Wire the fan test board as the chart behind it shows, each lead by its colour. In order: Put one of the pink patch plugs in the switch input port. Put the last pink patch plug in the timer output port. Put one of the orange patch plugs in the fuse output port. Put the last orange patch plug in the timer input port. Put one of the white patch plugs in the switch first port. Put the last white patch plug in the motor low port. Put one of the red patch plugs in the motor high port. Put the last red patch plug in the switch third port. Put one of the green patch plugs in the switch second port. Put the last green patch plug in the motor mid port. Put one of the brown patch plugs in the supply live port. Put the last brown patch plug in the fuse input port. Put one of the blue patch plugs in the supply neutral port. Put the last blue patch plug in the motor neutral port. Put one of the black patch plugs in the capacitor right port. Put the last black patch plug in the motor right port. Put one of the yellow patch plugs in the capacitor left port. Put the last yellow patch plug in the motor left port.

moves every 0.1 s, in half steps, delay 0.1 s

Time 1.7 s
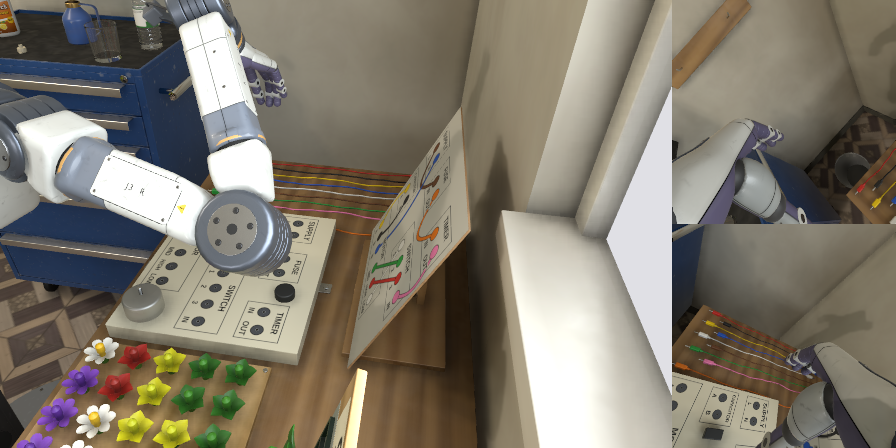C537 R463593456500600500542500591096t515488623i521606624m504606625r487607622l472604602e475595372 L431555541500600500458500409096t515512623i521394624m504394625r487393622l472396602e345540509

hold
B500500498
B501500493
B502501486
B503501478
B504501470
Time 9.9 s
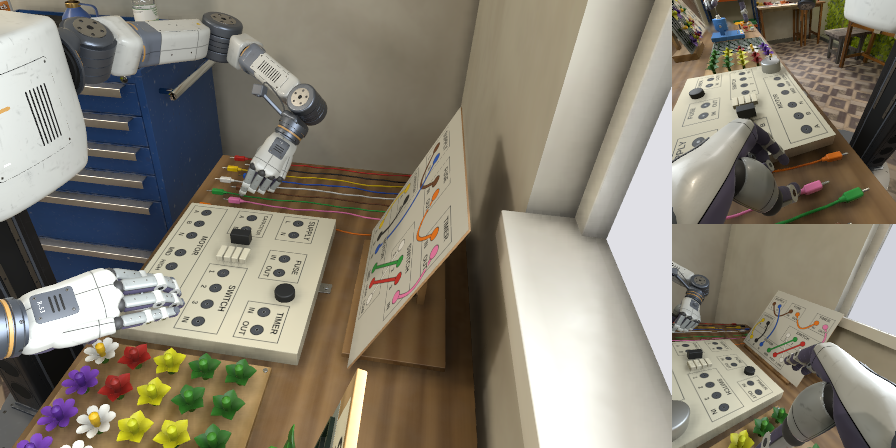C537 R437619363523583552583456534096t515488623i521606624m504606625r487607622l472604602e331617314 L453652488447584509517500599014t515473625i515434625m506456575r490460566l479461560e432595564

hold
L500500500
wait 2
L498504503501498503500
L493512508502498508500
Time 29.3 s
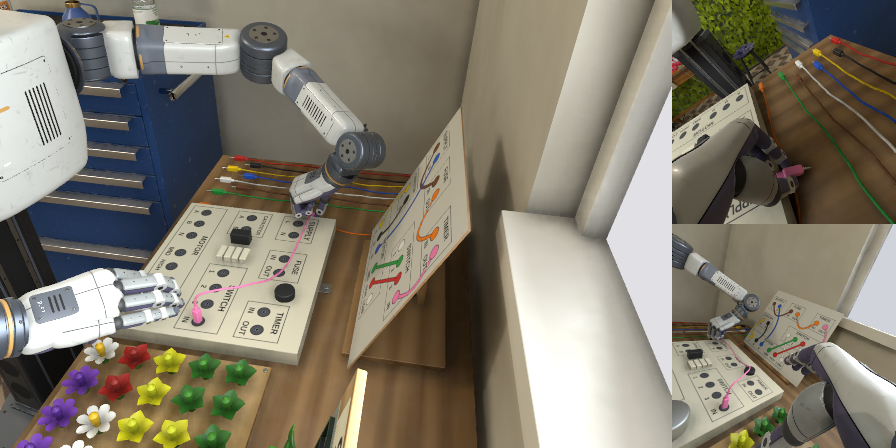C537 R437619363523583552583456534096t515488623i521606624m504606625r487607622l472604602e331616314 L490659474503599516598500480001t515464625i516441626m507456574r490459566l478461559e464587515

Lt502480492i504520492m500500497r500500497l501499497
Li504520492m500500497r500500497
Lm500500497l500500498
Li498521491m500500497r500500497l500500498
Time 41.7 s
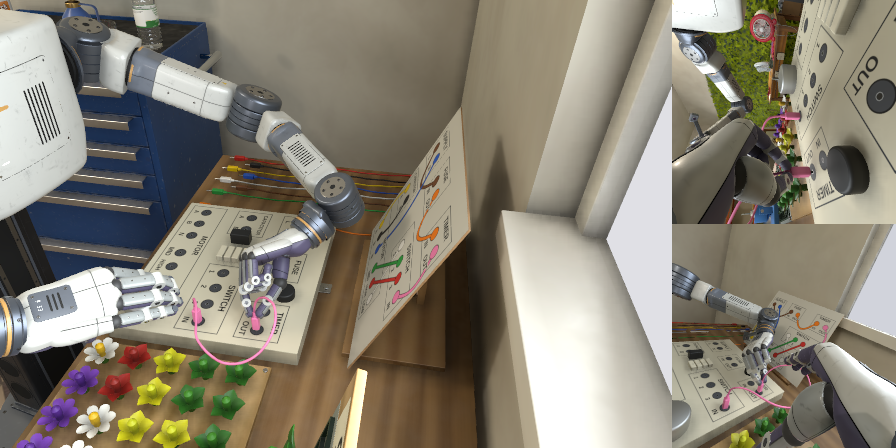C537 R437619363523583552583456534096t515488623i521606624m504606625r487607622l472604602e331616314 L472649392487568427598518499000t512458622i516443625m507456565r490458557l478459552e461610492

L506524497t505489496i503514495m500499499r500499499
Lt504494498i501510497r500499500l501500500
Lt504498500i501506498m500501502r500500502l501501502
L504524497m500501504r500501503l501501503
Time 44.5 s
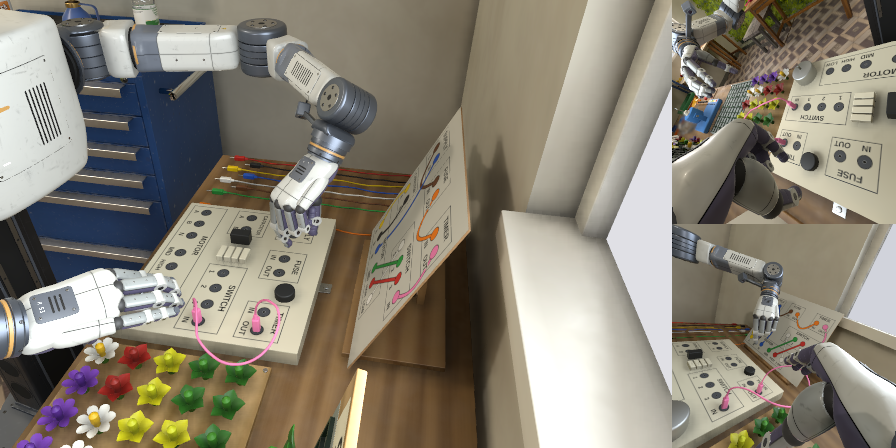C537 R437619363523583552583456534096t515488623i521606624m504606625r487607622l472604602e331616314 L489630420511599497575494566020t515477625i515429626m506456574r490460566l479461560e465579506

L525500590507408504500
L523500586502410505500
L522500583496410507500e459486598
L521500581492412509500e454486591
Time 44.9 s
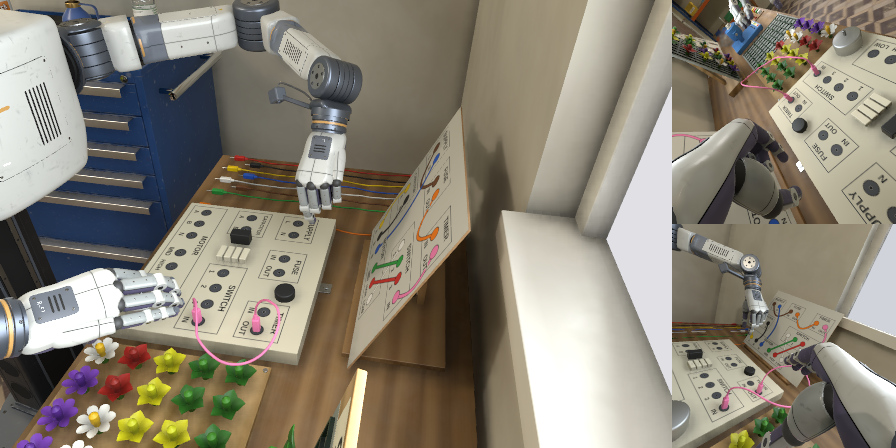C537 R437619363523583552583456534096t515488623i521606624m504606625r487607622l472604602e331616314 L494630439507599508521491597020t515477625i515429626m506456574r490460566l479461560e460575529

L524502575490412510500e452488581
L529506571487410511500e455492569
L536508562483410509500
L544514552481412510500
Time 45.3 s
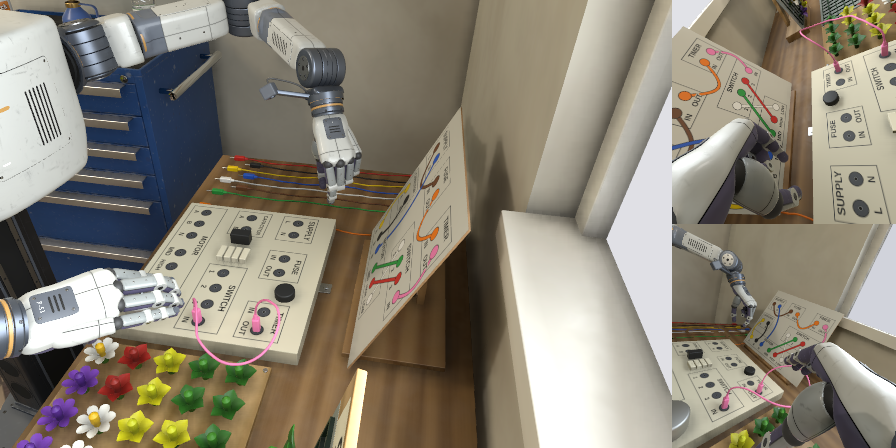C537 R437619363523583552583456534096t515488623i521606624m504606625r487607622l472604602e331616314 L499631455496600502460497591020t515477625i515429626m506456574r490460566l479461560e450572546

L552520543481412510500
L558526535479412509500
L560528531478410506500e499506502
L559528531476410505500
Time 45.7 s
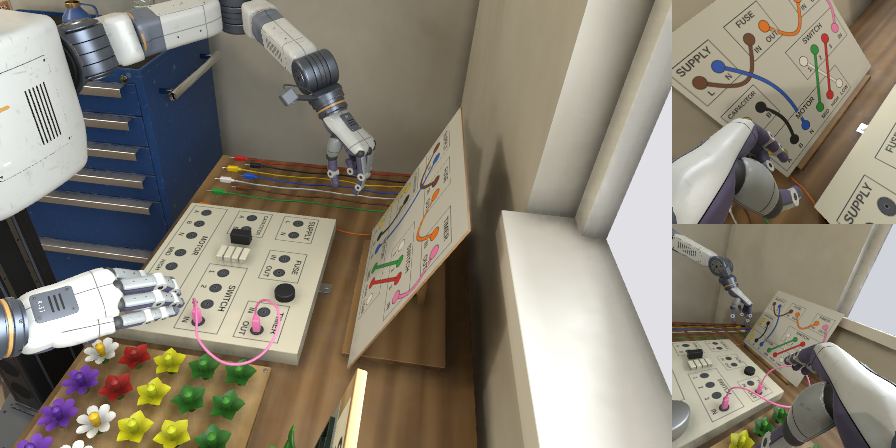C537 R437619363523583552583456534096t515488623i521606624m504606625r487607622l472604602e331616314 L509634463494599485414502551020t515477625i515429626m506456574r490460566l479461560e446574552

L557524530476412502500
L557526530475410500500
L556528527476410498500
L554528526477412496500e529524464
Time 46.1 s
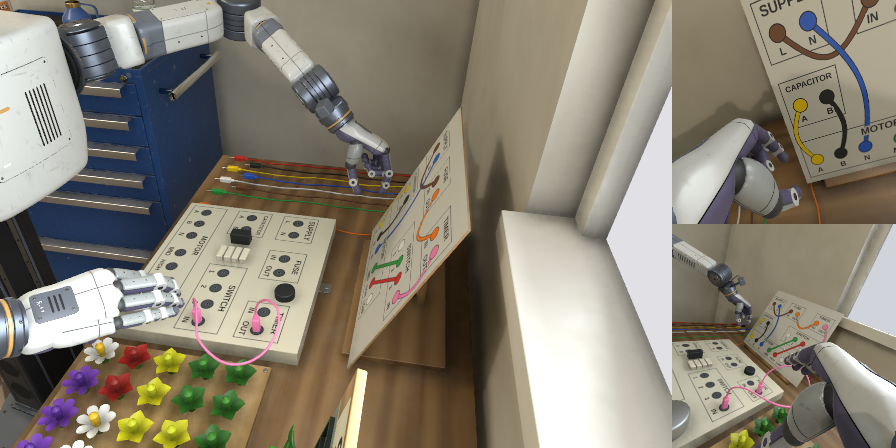C537 R437619363523583552583456534096t515488623i521606624m504606625r487607622l472604602e331617314 L521639469506594468400504491020t515477625i515429626m506456574r490460566l479461560e447577550

L550532521479422493500e531522458
L544538516480434491500e527526456
L535548508483450493500e526530457
L526546499488470493500
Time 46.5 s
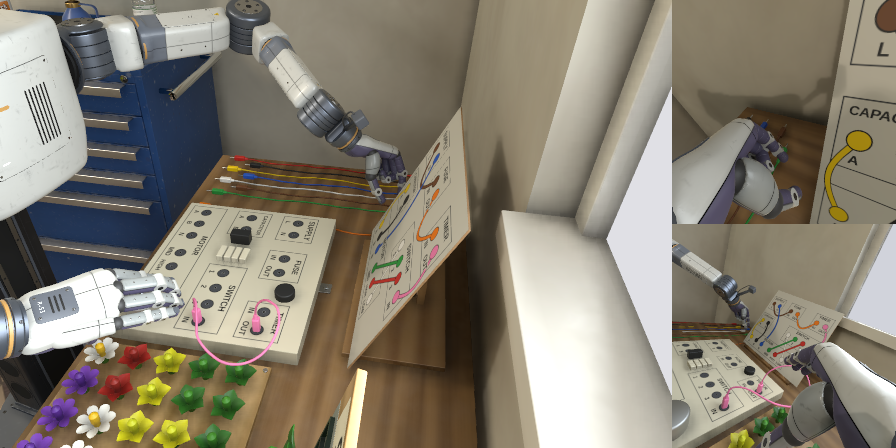C537 R437619363523583552583456534096t515488623i521606624m504606625r487607622l472604602e331617314 L532646473529588463420501440020t515477625i515429626m506456574r490460566l479461560e453583542

L516544495491486495500
L508532493495494497500
L504520497
L502508497
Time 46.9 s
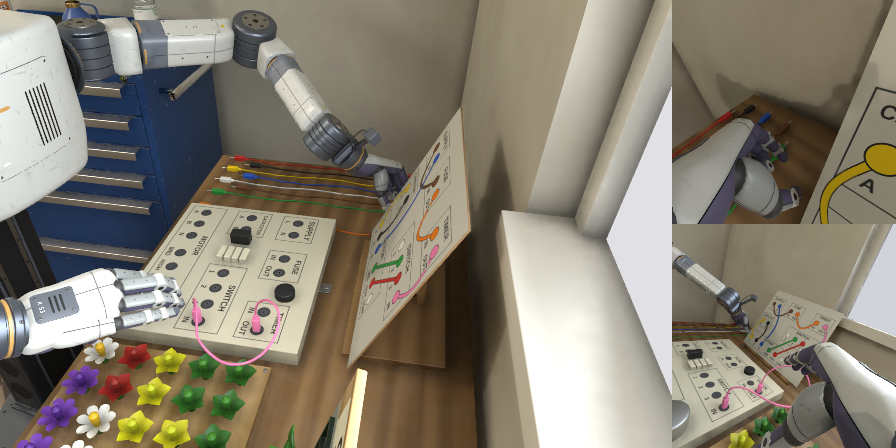C537 R437619363523583552583456534096t515488623i521606624m504606625r487607622l472604602e331616314 L537654473538584462430499429020t515477625i515429626m506456574r490460566l479461560e456588537

hold
L500500500
hold
L497498501500502500500t500499500i500501500
L492490502502506505500
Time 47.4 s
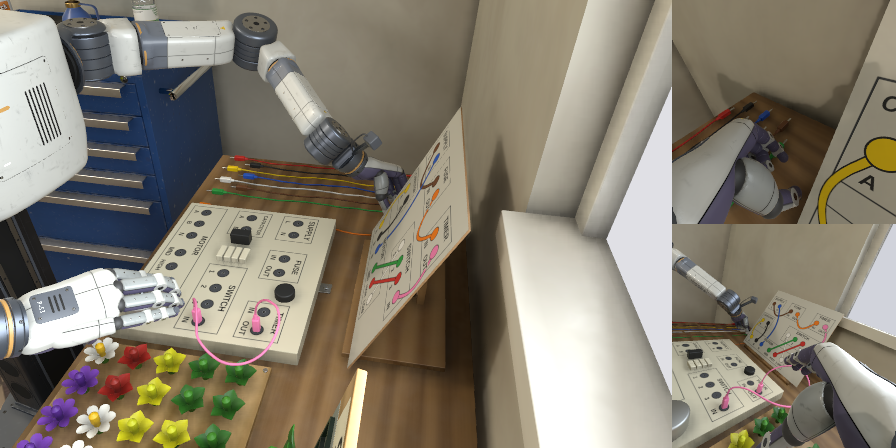C537 R437619363523583552583456534096t515488623i521606624m504606625r487607622l472604602e331616314 L537655472538584462430499429020t515477625i515429626m506456574r490460566l479461560e456588537

L484478505502512513500
L468460507504522525500
L453442510506534535500
L439426514505548544500
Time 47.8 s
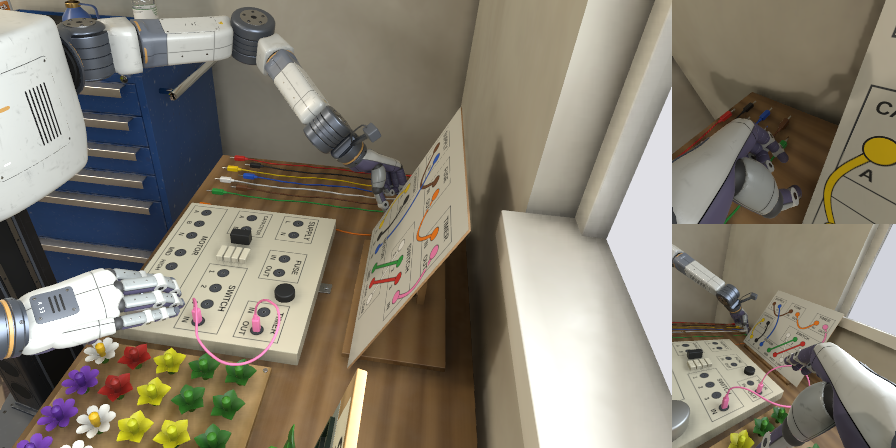C537 R437619363523583552583456534096t515488623i521606624m504606625r487607622l472604602e331616314 L533651473527588461425494435019t515477625i515430626m506457574r490460566l479461560e454585540

L427420516502560549500
L415424517496568548500
L406438516492572543500e466480540
L396460517487576536500e462492543
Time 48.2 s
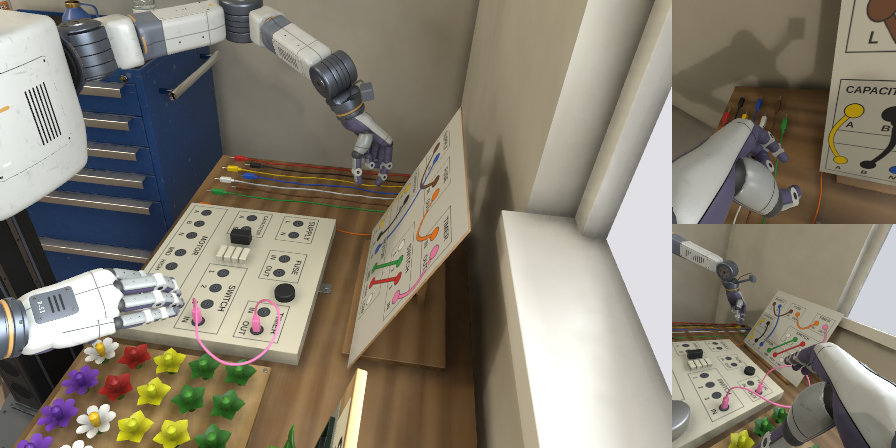C537 R437619363523583552583456534096t515488623i521606624m504606625r487607622l472604602e331616314 L517636476483590460411469466018t515477625i515430626m506457574r490460566l479461560e448577550

L388480520482578529500
L381496520478578520500
L380504522473578512500
L377512523469576503500
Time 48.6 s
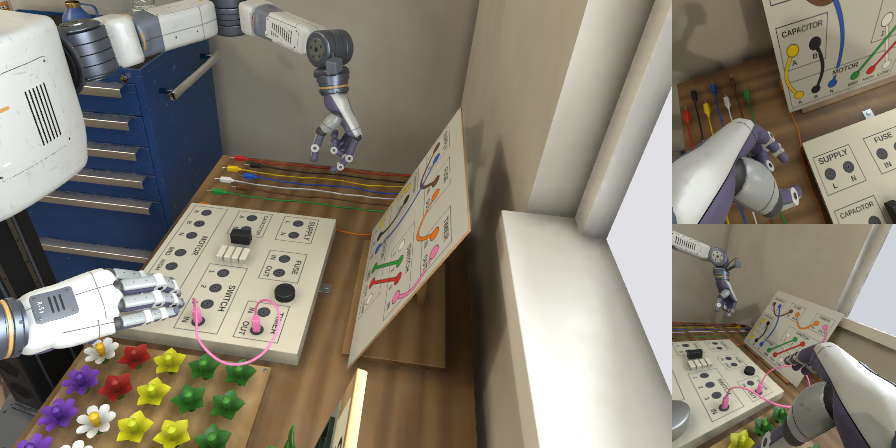C537 R437619363523583552583456534096t515488623i521606624m504606625r487607622l472604602e331616314 L494631480447580470415451518018t515477625i515430626m506457574r490460566l479461560e439578559

L376520520465574497500
L378532521466572488500
L379542519462570481500
L382548519464568475500
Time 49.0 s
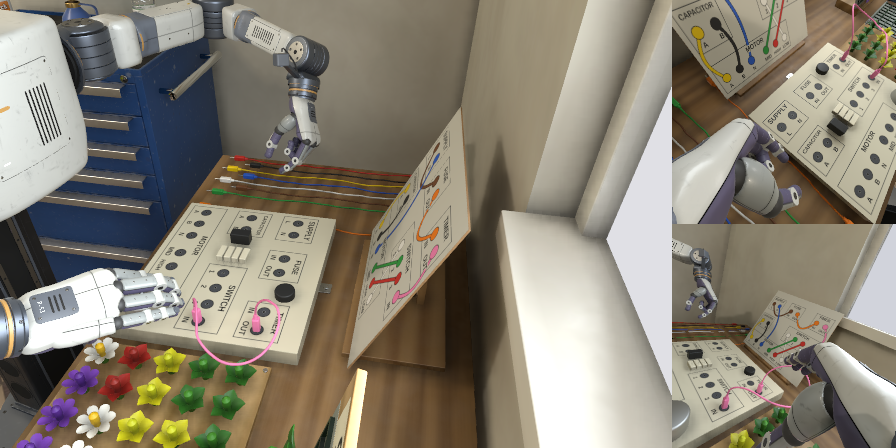C537 R437619363523583552583456534096t515488623i521606624m504606625r487607622l472604602e331617314 L469634485437576484437463568018t515477625i515430626m506457574r490460566l479461560e427582569

L386550519466564472500
L402554516471552474500
L421556511476538482500
L444556505484524491500
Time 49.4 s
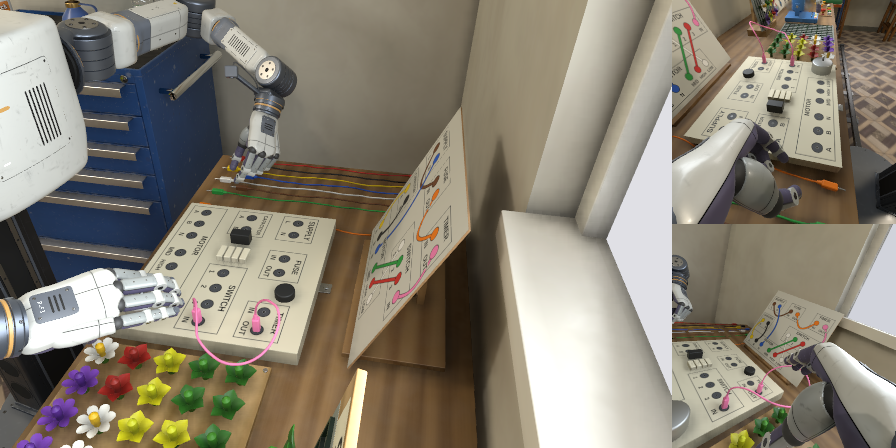C537 R437619363523583552583456534096t515488623i521606624m504606625r487607622l472604602e331617314 L446644489447584490469491595018t515477625i515430626m506457574r490460566l479461560e414583576

L467550502491512500500
L482536499
L491522500
L497512501
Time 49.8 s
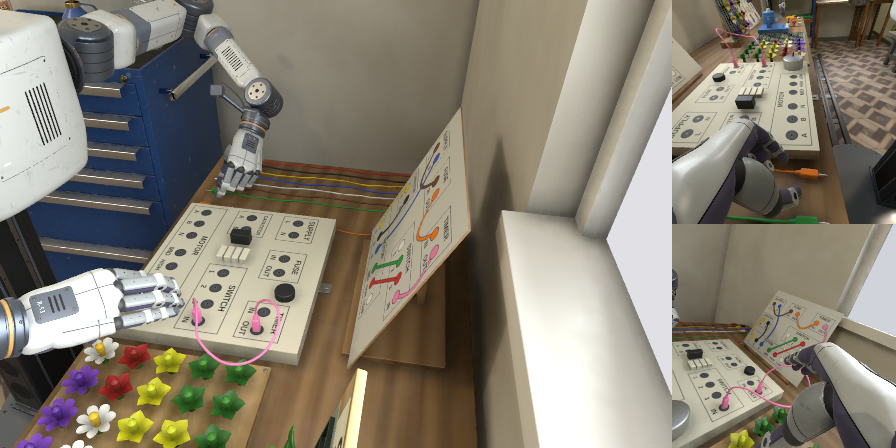C537 R437619363523583552583456534096t515488623i521606624m504606625r487607622l472604602e331616314 L438654490448585489480500598018t515477625i515430626m506457574r490460566l479461560e412584576

hold
hold
L500500500499500502500
hold
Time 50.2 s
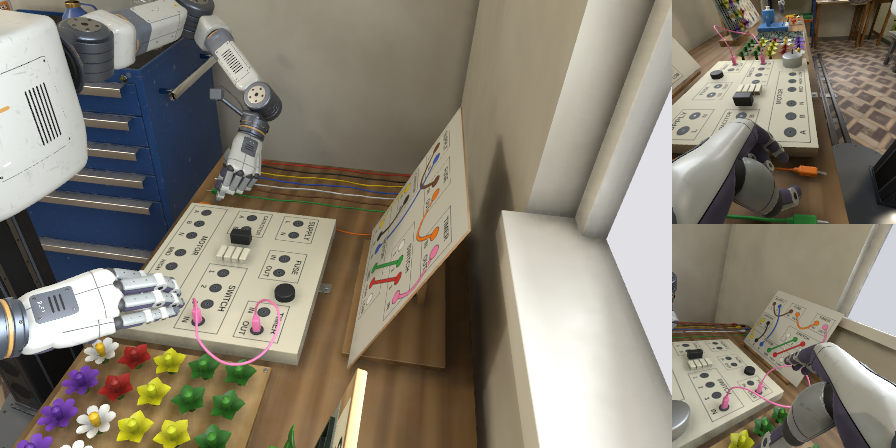C537 R437619363523583552583456534096t515488623i521606624m504606625r487607622l472604602e331616314 L438656490448585489480500598018t515477625i515430626m506457574r490460566l479461560e413584576

hold
hold
L495502497500502504500t500499500i500501500
L487508495500506509500
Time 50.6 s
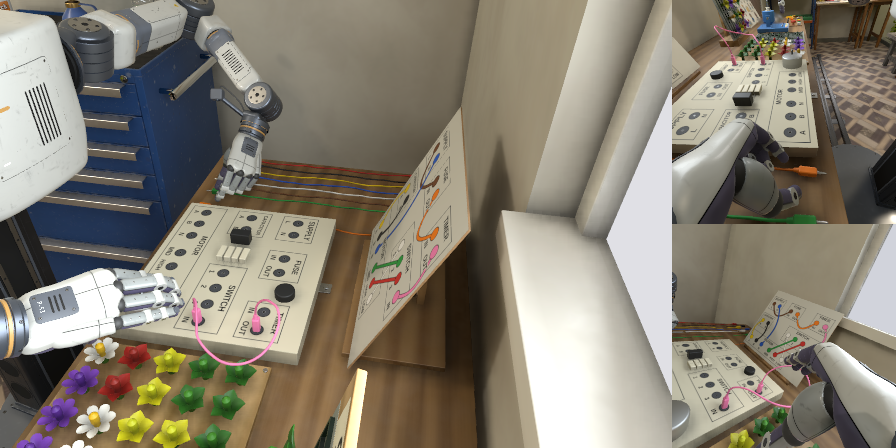C537 R437619363523583552583456534096t515488623i521606624m504606625r487607622l472604602e331616314 L438656490447584489480500598018t515477625i515430626m506457574r490460566l479461560e413584576

L479516493498508515500
L475522491496510519500
L479524493497508514500
L486522497500504509500
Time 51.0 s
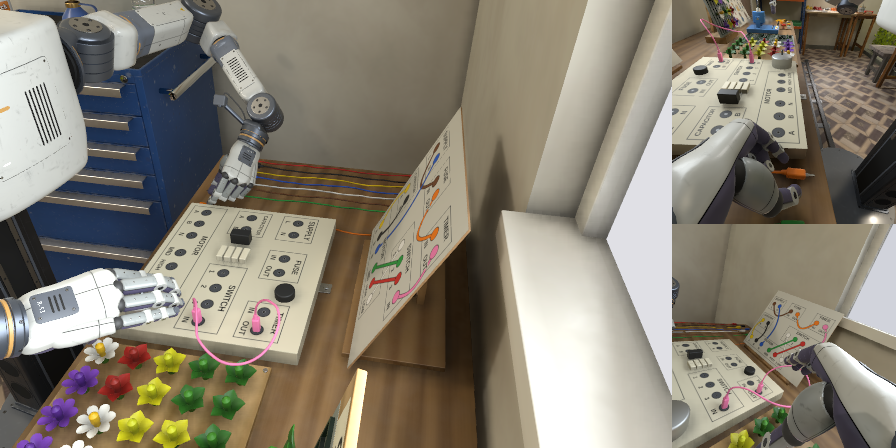C537 R437619363523583552583456534096t515488623i521606624m504606625r487607622l472604602e331616314 L433659488438578491486500599017t515476625i515431626m506457574r490460566l479461560e417586574

L492516498500502504500
L495512497t500494500i500505500
L497508498
L498506499t500494500i500505500
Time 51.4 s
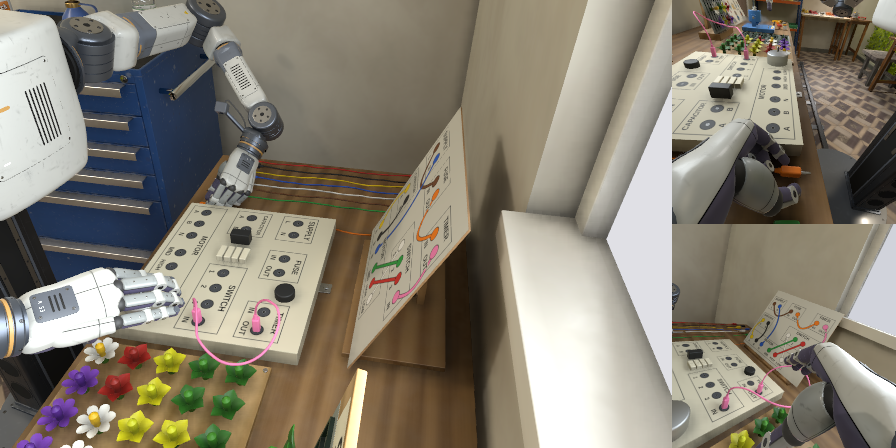C537 R437619363523583552583456534096t515488623i521606624m504606625r487607622l472604602e331616314 L431662488435576492487500599012t515473625i516435626m506457574r490460566l479461560e419587573

Lt500495500i500505500
L502504501t499495500i500505500
Lt499494500i500505500
Lt498494499i500506500
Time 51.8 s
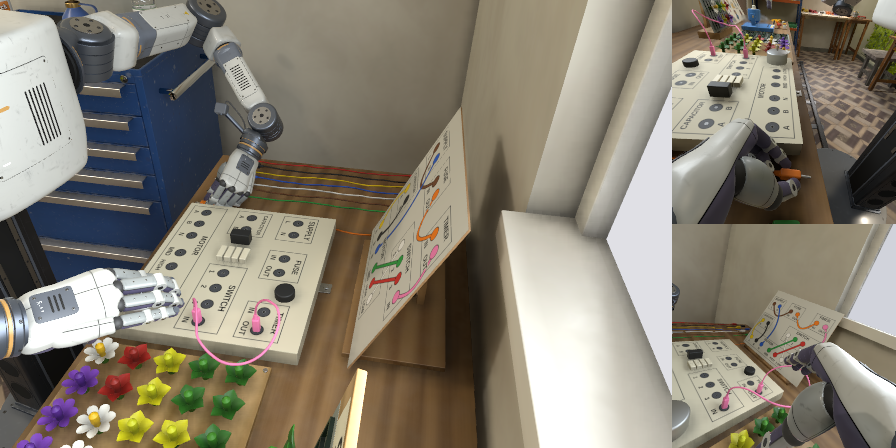C537 R437619363523583552583456534096t515488623i521606624m504606625r487607622l472604602e331616314 L431662488435576492487500599005t517468625i516440626m506457574r490460566l479461560e420587573

Lt498497499i500504500
L500504500t500487495i502512495m500500499r500499499l500500499
Lt501476490i504522489m500500497r500500497l500500497
Lt503468485i506529484
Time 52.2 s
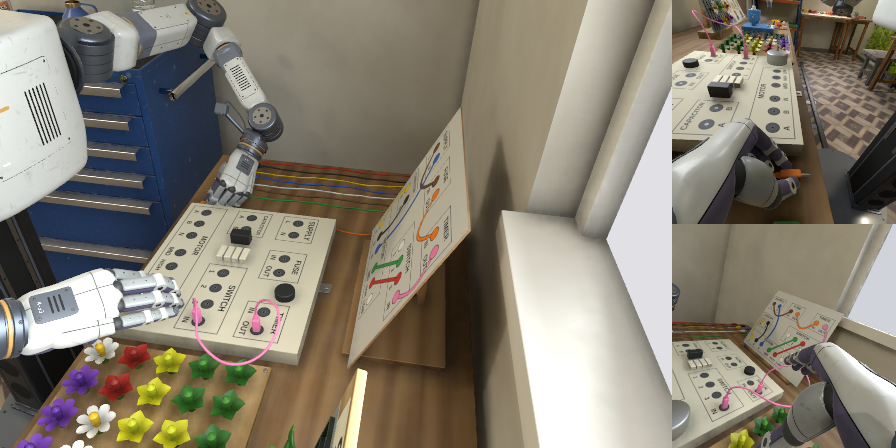C537 R437619363523583552583456534096t515488623i521606624m504606625r487607622l472604602e331616314 L431662488436576492487500599001t517466624i516443626m506456574r491460566l479461559e420588573

Lt502469486m500500497r500500497l501500497
Lm500500497r500500497l501499497
Lm500500497
Lm500500497r499500497l500500498
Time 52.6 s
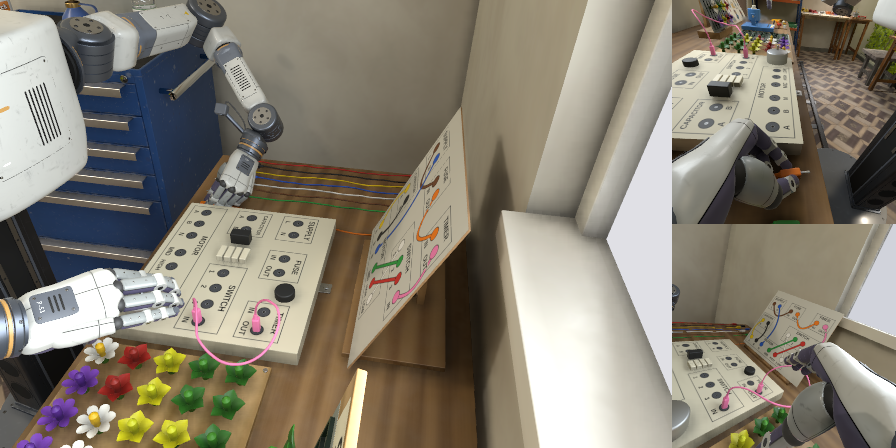C537 R437619363523583552583456534096t515488623i521606624m504606625r487607622l472604602e331616314 L431663488435576492487500599000t517465624i516444625m506456570r491460562l479460555e420588573

Lm500500497r499500497l500500498
L500498500
L502492501501500498500m500500497r500499498l500499498
L504478500502500492500t502473489i505525488m500500497r500499498
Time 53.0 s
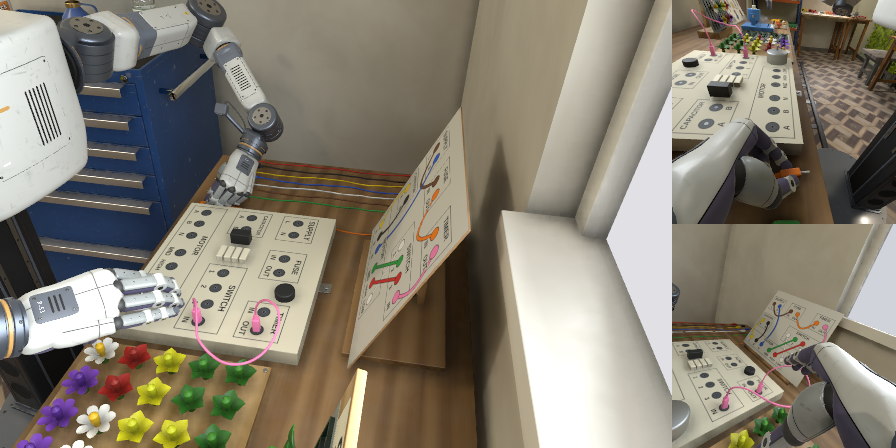C537 R437619363523583552583456534096t515488623i521606624m504606625r487607622l472604602e331616314 L431662488436576492487500599000t517465624i516444625m506456566r490460559l479460553e420588573

L511458501502500485500t501481493i503517493l500499498
L522438510503500479500t500486495i502512495m500499498r500499499
L536422522502500476500i502513495l500499499
L551414540503500479500r500498499
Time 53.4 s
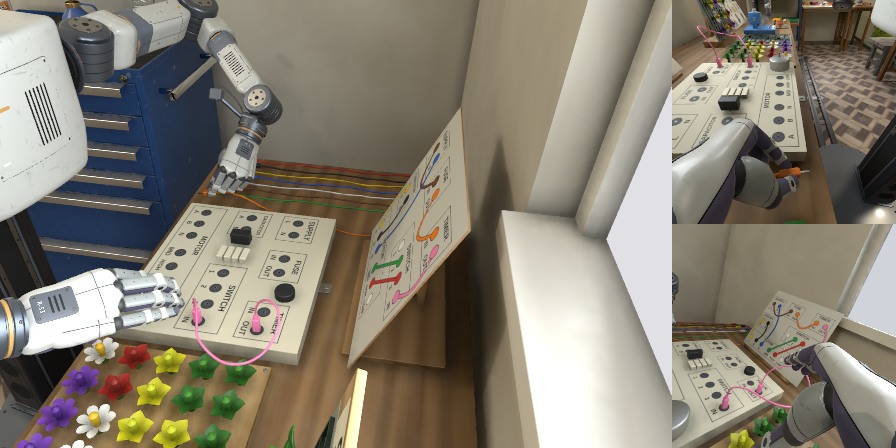C537 R437619363523583552583456534096t515488623i521606624m504606625r487607622l472604602e331616314 L435653489445583493487499599000t517464624i516443625m506455563r490459557l478459551e415585575

L563414556502500485500t500487496
L569416569502500492500t500484494i503517493
L570416576500500496500t501480493i504520492
L565412576t501477491i504522490
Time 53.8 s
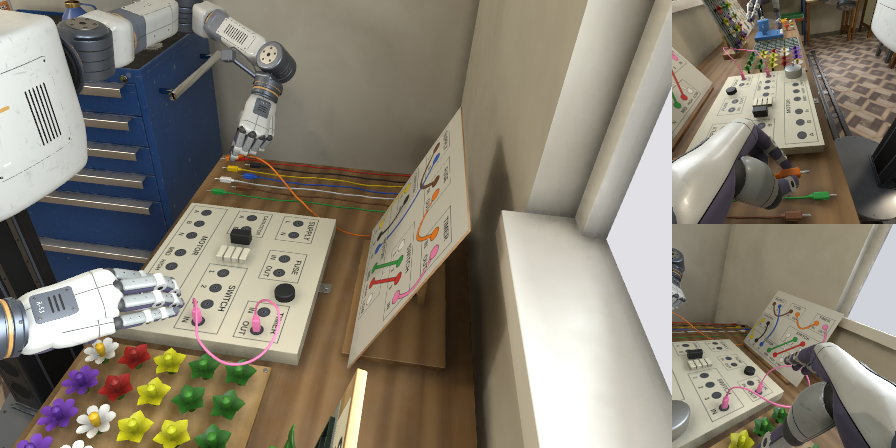C537 R437619363523583552583456534096t515488623i521606624m504606625r487607622l472604602e331616314 L448636501454588494487500599001t517465624i516443625m506455563r490458556l478458551e408582578

L558408572t502474489i502525487
L547398563501502498500t505472487i499528485
L532392550t508471487
L507390529501502498500
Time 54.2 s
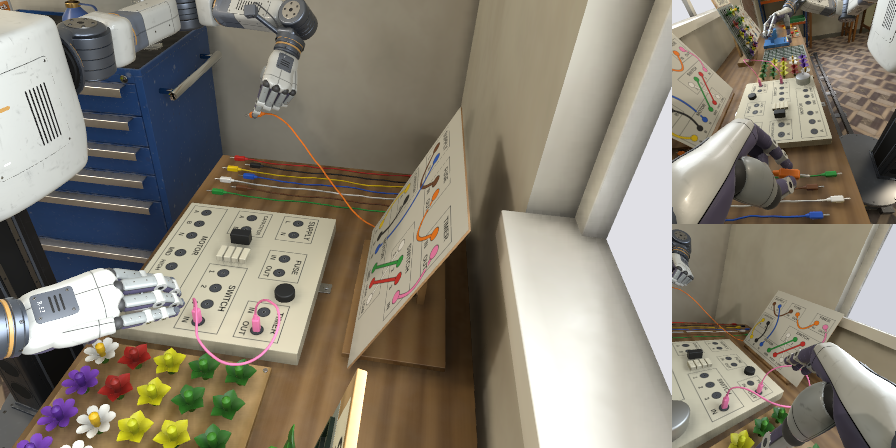C537 R437619363523583552583456534096t515488623i521606624m504606625r487607622l472604602e331616314 L459616515455589494487500599000t514464624i517444625m506455563r490458556l478458551e408581578

L481390505501500498500
L454400479501500498500e496502503
Re500504500 L431412455501500498500e492506502
L414430436501500498500
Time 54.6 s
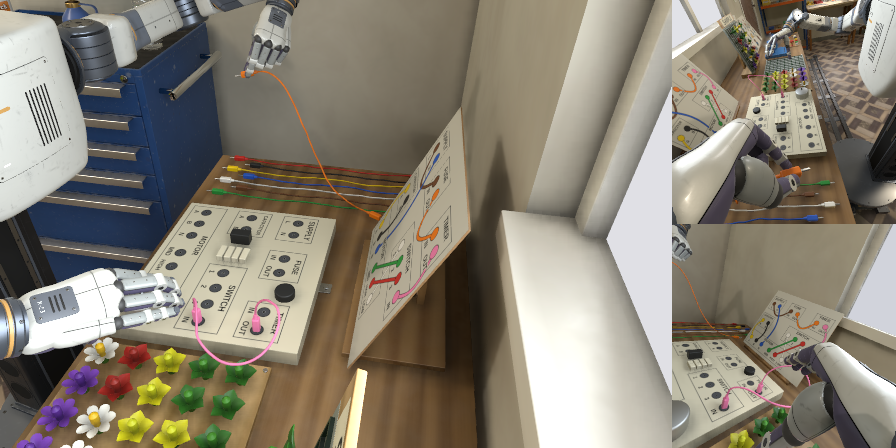C537 R437619363523583552583456534096t515488623i521606624m504606625r487607622l472604602e331617314 L454595515457590494487500599000t518464624i516444625m506455563r490458556l478458551e408581578

L406442427
L406460422498502499500
L413472417497506498500
L436490414492516493500
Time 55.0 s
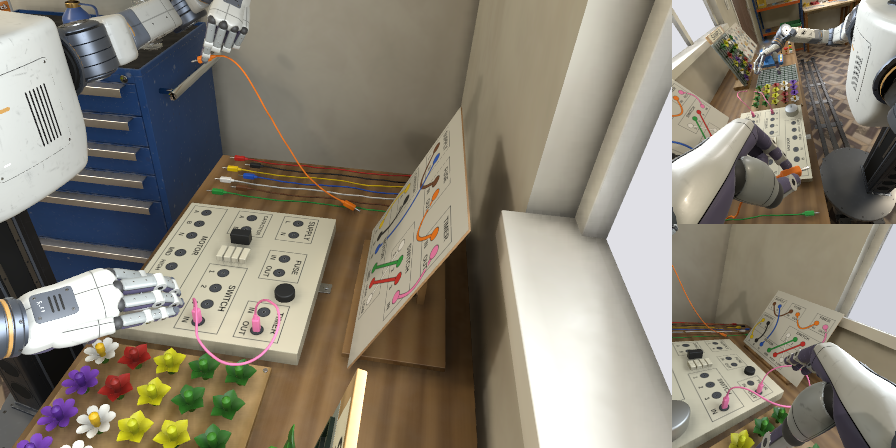C537 R437619363523583552583456534096t515488623i521606624m504606625r487607622l472604602e331617314 L435584500459591495488500599000t519464624i516444625m506455563r490458556l478458551e407581578

L467510412485528487500
L505534413477542480500
L537554413469554473500t501471486e569486467
L560568414465560469500e579488457
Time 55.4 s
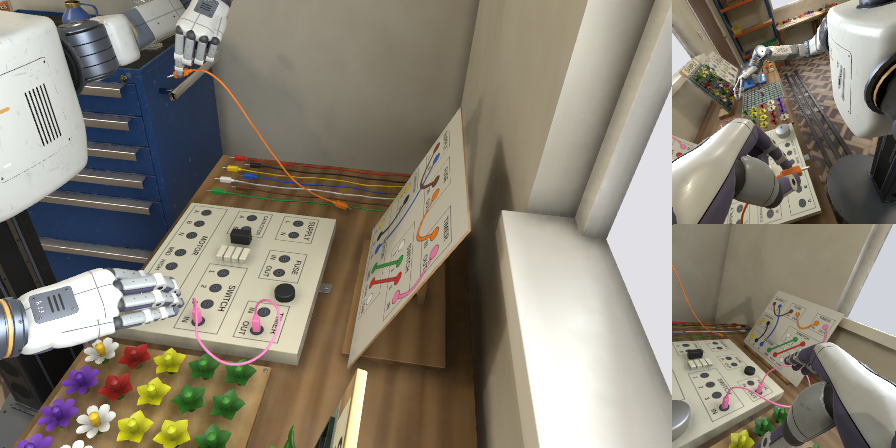C537 R437619363523583552583456534096t515488623i521606624m504606625r487607622l472604602e331617314 L431587483468594493512511599000t519464624i516444625m506455563r490458556l478458551e415579575

L568574415461560467500e582496452
L573578415458560465500e585506442
L572576417458558465500t500471487
L571578418456554464500
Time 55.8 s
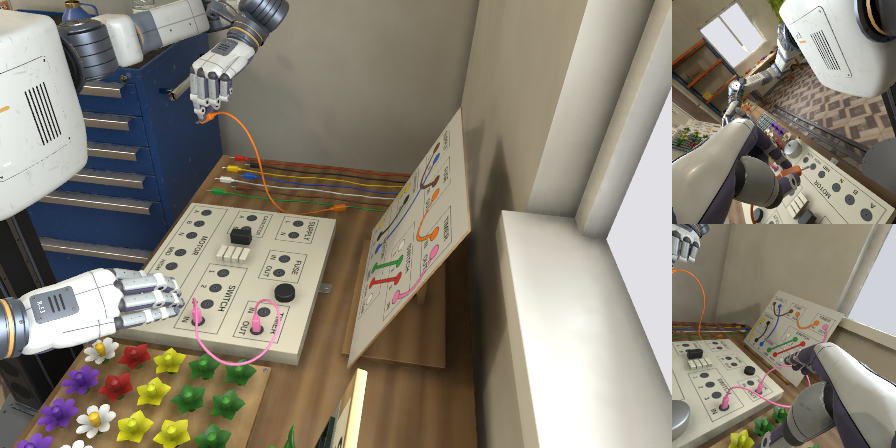C537 R437619363523583552583456534096t515488623i521606624m504606625r487607622l472604602e331617315 L445601465484596478555528579000t519464624i516444625m506455563r490458556l478458551e432578565

L572580417454552463500t499474489i505526487r499499500
L574578418454550463500t499473488i505527486
L573576419454548463500t500471486i506528485e560548421
L570578420454546463500e552550419
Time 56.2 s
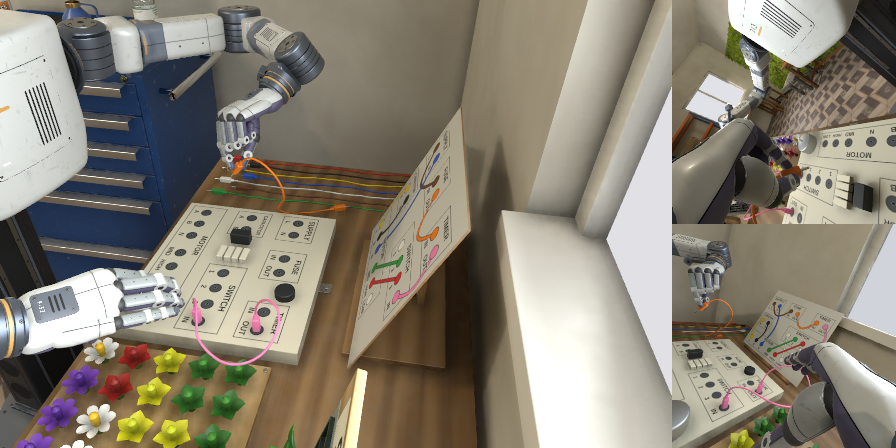C537 R437619363523583551583456534096t515488623i521606624m504606625r487607622l472604602e331617315 L460617447494588452585529543000t519464624i516444625m506455563r490457556l478458551e447585551

L569578422456544464500t500471487e545552415
L562580430460538466500e538552416
L550582443467530472500
L535580462477520480500
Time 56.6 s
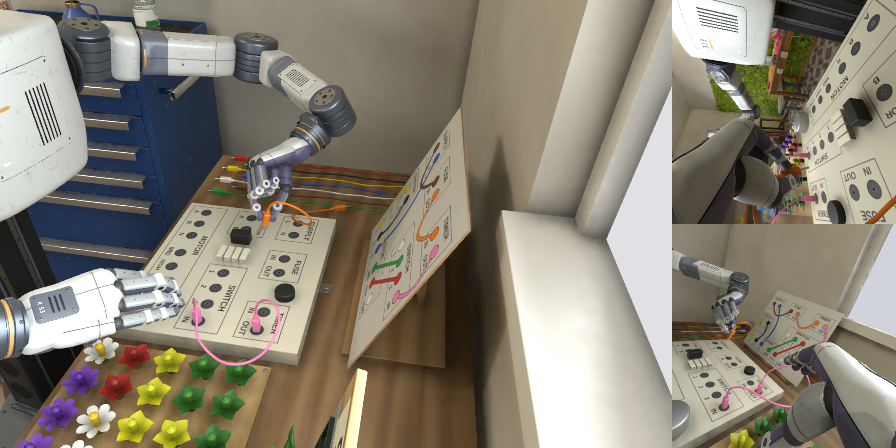C537 R437619363523583552583456534096t515488623i521606624m504606625r487607622l472604602e331617315 L473632431495571430598516509000t519464624i516444625m506455563r489457556l478458551e456596534

L519572479486512488500
L508554493
L502536497t498478491i504522490r500500499
L500516500t497486495i503514494m500499499
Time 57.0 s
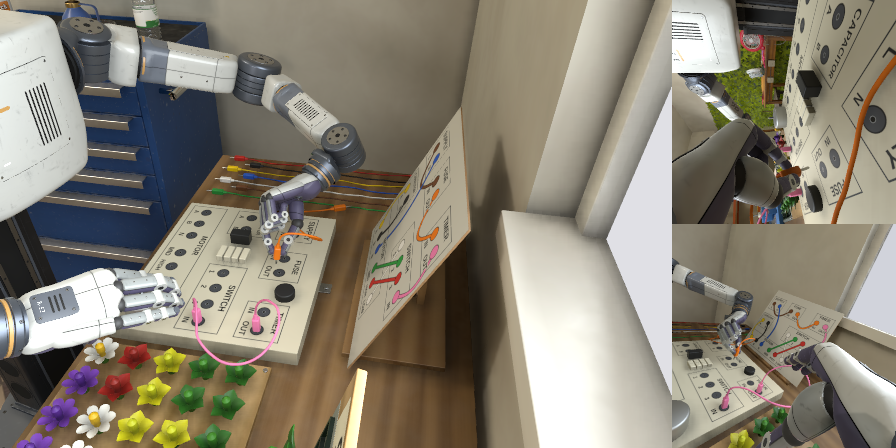C537 R437619363523583552583456534096t515488623i521606624m504606625r487607622l472604602e331617314 L477646427494565424600509500000t519464624i516444625m506455563r489457556l478458551e458605525

L500506500t496487496i502514495
Lt498487496
Li502514495
hold
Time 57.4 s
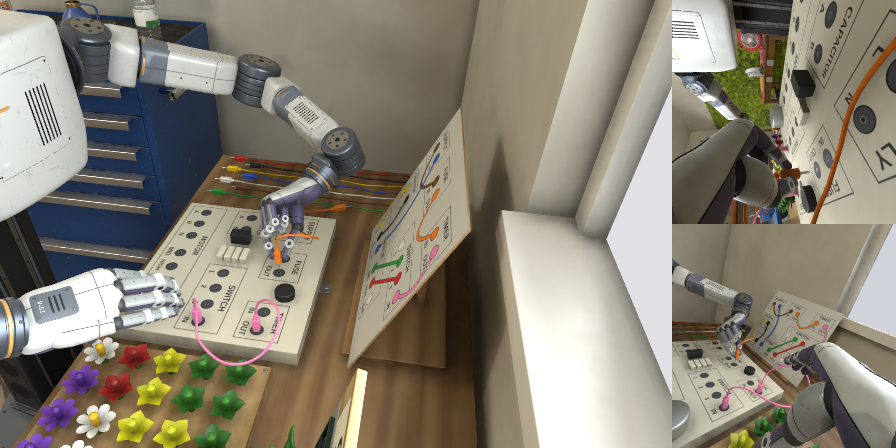C537 R437619363523583552583456534096t515488623i521606624m504606625r487607622l472604602e331617315 L477647427495565424600509501002t515465625i516443625m506454562r490457556l478458551e458606525

Lt502486495m500501501
hold
L500502500499500502500
L502508501496500507500
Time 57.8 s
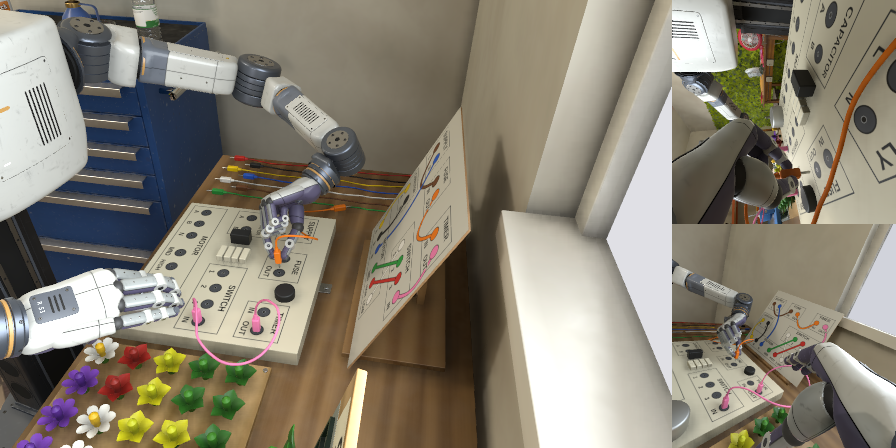C537 R437619363523583552583456534096t515488623i521606624m504606625r487607622l472604602e331617315 L477647427495565424600509501001t516465624i517443625m506455563r490457556l478458551e458606525

L503514504492498514500e492530493
L501516503
L500514500497500505500
L501510498
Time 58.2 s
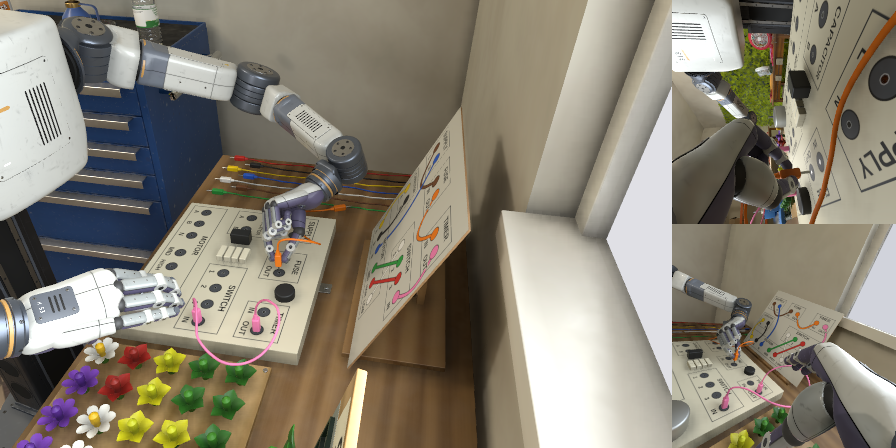C537 R437619363523583552583456534096t515488623i521606624m504606625r487607622l472604602e331617315 L477649427491562422599516501001t516465624i517443625m506455563r490457556l478458551e456610524

L500508500
L500506500
hold
L500502500
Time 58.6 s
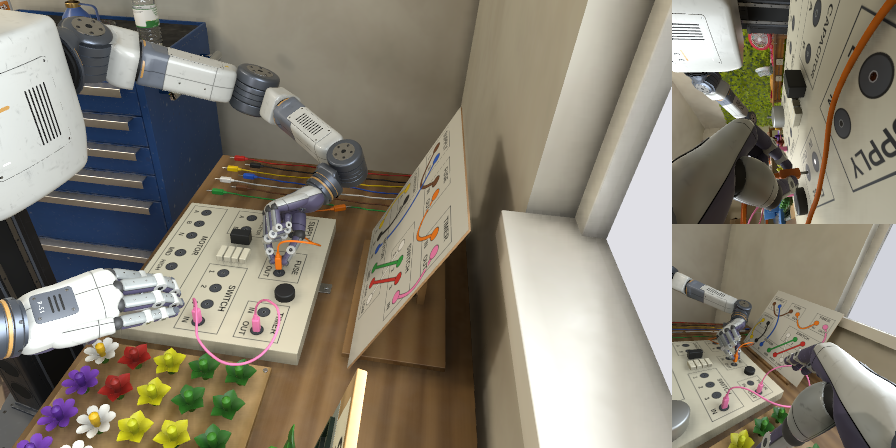C537 R437619363523583552583456534096t515488623i521606624m504606625r487607622l472604602e331617315 L477651427491562422599516501001t516465624i517443625m506455563r490457556l478458551e456611523

Lt503483494i502517493
Lt504480493i503519492
L500504500
L500508500501500503500t503485495i502515494
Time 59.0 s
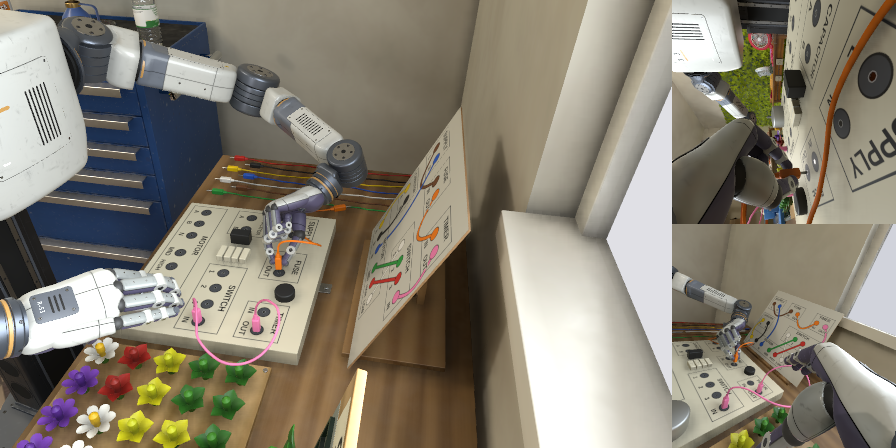C537 R437619363523583552583456534096t515488623i521606624m504606625r487607622l472604602e331617315 L477651427491562422599516501000t516464624i519443626m506455563r490457556l478458551e456611523

L502512501501500507500t503487496e496520491
L503514499499500513500t505485494i499518492e496526482
L503516499500500516500t507481493i502520491e496528479
L501516498499500518500t507477491i502522489e495526476
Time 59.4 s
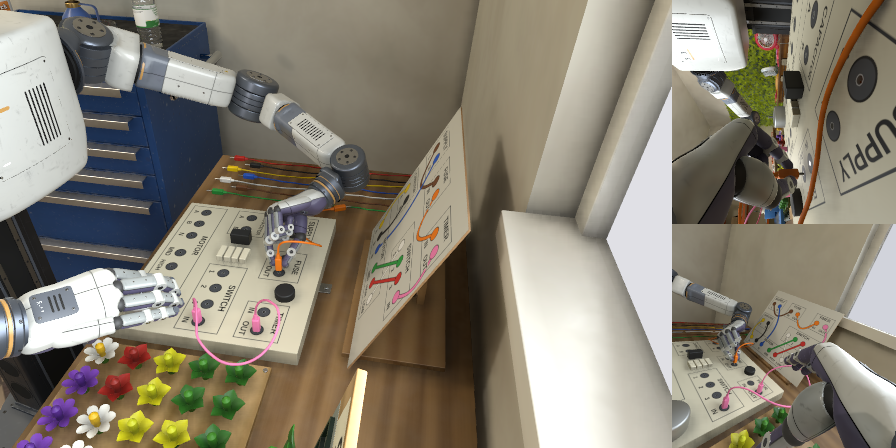C537 R437619363523583552583456534096t515488623i521606624m504606625r487607622l472604602e331617315 L477652427487561422598522501000t514464624i518444625m506455563r490457556l478458551e456614522

L500514500501500514500t508475490i503525488e496522482
Lt509472487i505527486
Lt510471487i504528485
Lt511471487
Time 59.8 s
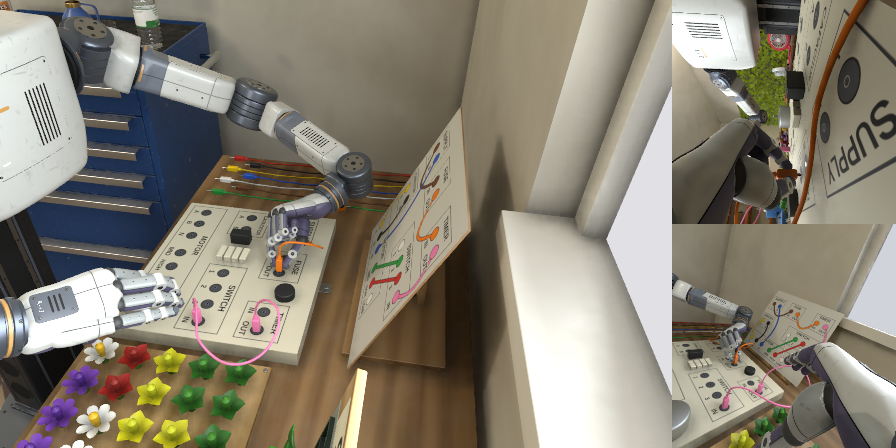C537 R437619363523583552583456534096t515488623i521606624m504606625r487607622l472604602e331617315 L477653428482560422596529501000t513464624i516444625m506455563r490457556l478458551e455617519

hold
Lt509478491i503522490
L498506499500500500500t503492498i501508498
L500500500t500501500i499499500
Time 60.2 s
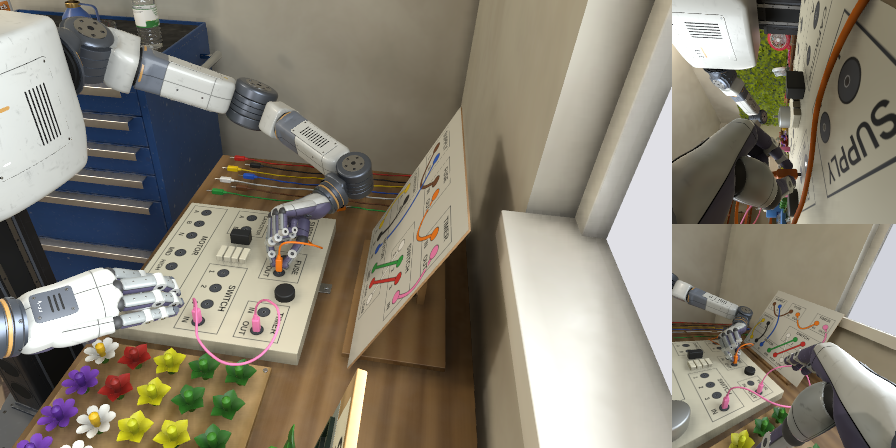C537 R437619363523583552583456534096t515488623i521606624m504606625r487607622l472604602e331617314 L477653427482560422596529501000t513463624i518443625m506455563r490457556l478458551e455617519

L501490498503500495500t500504500i498497499
L500480496508502491500t501504500i499497499
L498472495510502487500
L497472494511502485500t502499501i499500501m500501512r500503511l501503509
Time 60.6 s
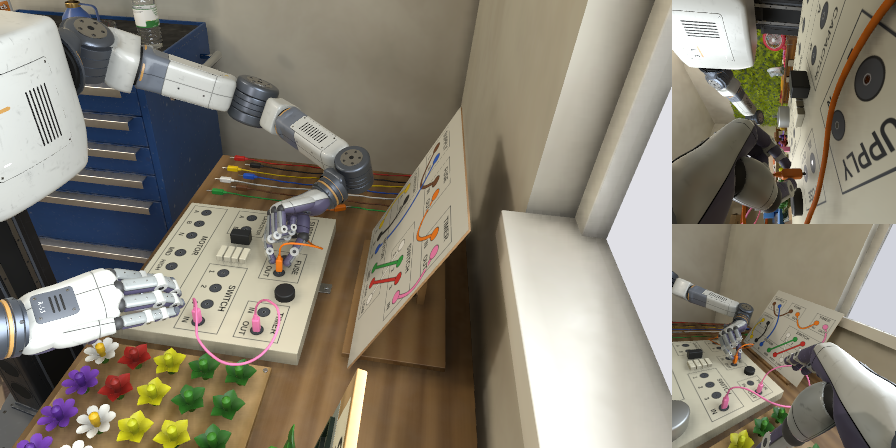C537 R437619363523583552583456534096t515488623i521606624m504606625r487607622l472604602e331617314 L477651427485563424597525501005t513467624i516440625m506455563r490457556l478458551e456616520

L498478495509502489500t503492499i500506499m500501511r500503510l501503508
L499488497507502492500t502497500i500503500m500500509r500501508l500502507
L500498500t501494498i501506498m500500502r500500502l500500502
L500502500t502489496i502511496m500500497r500499498l500499498
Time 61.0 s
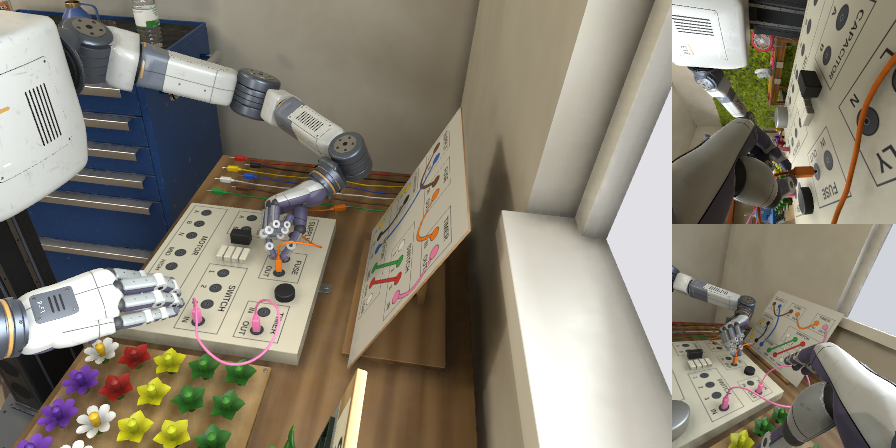C537 R437619363523583552583456534096t515488623i521606624m504606625r487607622l472604602e331617314 L477647426489568428599517501000t515464624i516443625m507456574r490460565l478461559e457612520

L500504500t501491497i501508497r500500497l501499497
L500506500t501495499i501505499m500500497r500500497
L502506501t501494499m500500497r500500497l501499498
L502508501t501492498i501508498m500500497r500500497l501499498
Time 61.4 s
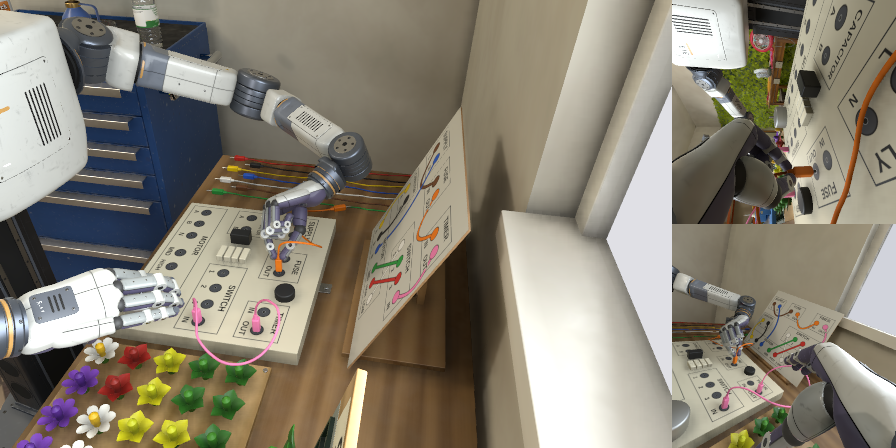C537 R437619363523583552583456534096t515488623i521606624m504606625r487607622l472604602e331617314 L477648427489568427599517501000t514461623i516444625m507456570r490460563l479460556e457612520

L500510500t502490497i502511496m500500497l500500498
L501514498t502488496i502514495m500500497r500499497l500500498
L501518498t503486495i503516494m500500497l500500498
L503520499t504484494i503517493m500500497r500499497l500499498
